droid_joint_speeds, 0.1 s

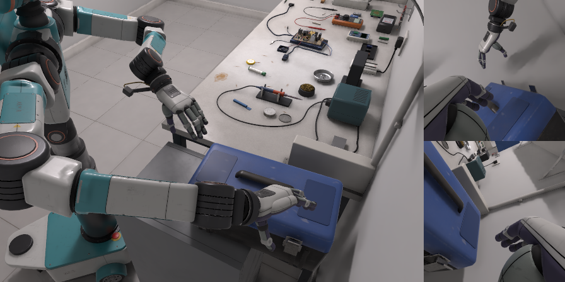R joints 14 97 -24 77 139 -27 -81, 523 -648 210, 43 -32 -84, 83 51 23, 93, tips 15 -10 122, 21 104 119, 4 105 123, -13 105 120, -29 102 98. L joints 78 1 -84 109 33 -57 51, 386 -294 199, 17 -34 -93, -42 83 -38, 93, tips 15 10 122, 21 -104 119, 4 -105 123, -13 -106 119, -28 -102 98. Torso joints 365. Camera 264 -947 802, 21 69 -69, 96 -30 0

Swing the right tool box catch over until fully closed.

done
